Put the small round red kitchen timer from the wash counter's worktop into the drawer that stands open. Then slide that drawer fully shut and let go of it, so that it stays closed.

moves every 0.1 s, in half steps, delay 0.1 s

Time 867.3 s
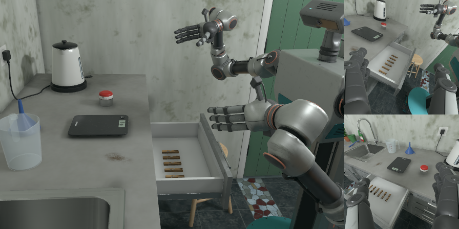C525 R519572601422531446443500582126t500426645i523572647m500572647r477572647e575625676 L547585448464529589588480543126t500576645i523426647m500426647r477426647e620632400

R405538492512510476500t500511500i500489500m500489500r500489500e472454498
R392546490512510472500t500509499i500490499m500490499r500490499e446466472
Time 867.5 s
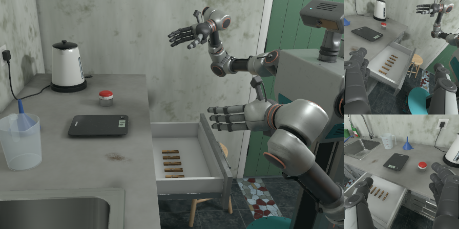C525 R510576600423539450445501584112t500434646i523563647m500563647r477563647e574620677 L547584448464529589588480543126t500576645i523426647m500426647r477426647e620632399

R383550489512512472500t500507499i500490499m500490499r500490499e430480450
R382550487514512470500t500506500i500496500m500496500r500496500e425486440
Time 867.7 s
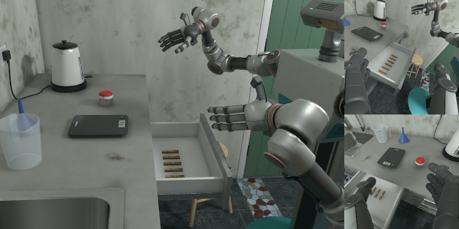C525 R498582599426550454449503586100t500439645i523557647m500557647r477557647e568616674 L547585448464529589588480543126t500576645i523426647m500426647r477426647e620632400

R383548486515512472500t500506500i500497500m500497500r500497500e423486429
R384548487515512472500t500499500i500497500m500497500r500497500e427482424
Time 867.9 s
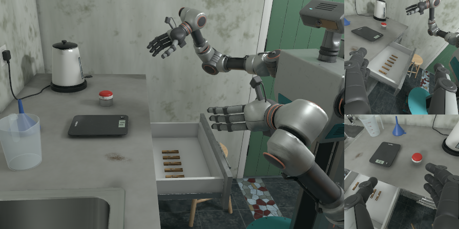C525 R485587598431560460452504588094t500442645i523554647m500554647r477554647e560615668 L546585448464529589588480543126t500576645i523426647m500426647r477426647e620632399

R383548486515512472500t500508501i500491500m500491500r500491500e432478420
R382550487514514473500t500502499i500499500m500499500r500499500e435470415
